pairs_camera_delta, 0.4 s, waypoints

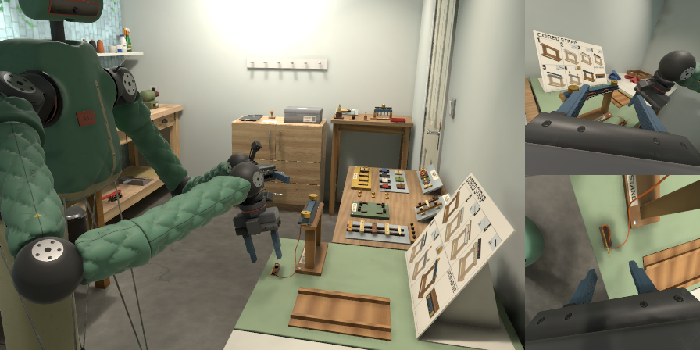R 9 209 1192, 24 95 21, 94 -18 -28, 58. L 33 19 1365, 53 24 -82, -85 14 -51, 80. Base. Camera 597, 1 -96 -27

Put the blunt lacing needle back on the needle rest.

R: position x=-23 y=-49 z=-47 rotation rx=+0.0 ry=+0.0 rz=+0.1 grip=+21 | L: position x=+0 y=+0 z=+0 | base forward=+0 left=+0 turn_left=+0.0
